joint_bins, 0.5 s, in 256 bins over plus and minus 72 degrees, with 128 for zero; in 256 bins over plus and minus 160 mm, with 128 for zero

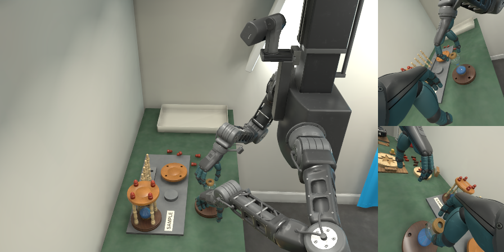R joints 13 16 -50 130 9 -90 27, 354 30 161, -4 4 -100, 84 54 -1, 45, tips 15 17 124, 21 78 126, 4 77 125, -13 77 122. L joints 1 85 -24 139 71 -42 -4, 347 218 176, 0 -1 -100, -57 82 -1, 66, tips 15 -7 124, 21 -87 126, 4 -88 125, -12 -88 122. Torso joints 456. Base. Camera 373 1136 1184, 5 -83 -56, -100 -5 -1

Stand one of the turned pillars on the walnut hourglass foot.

131 125 129 131 130 121 128 120 128 128 128 128 127 128 128 128 128 128 128 128 128 128 128 128 128 128 128 176 128 128 128 128 128 128 128 128 128 128 128 128 128 128 128 128
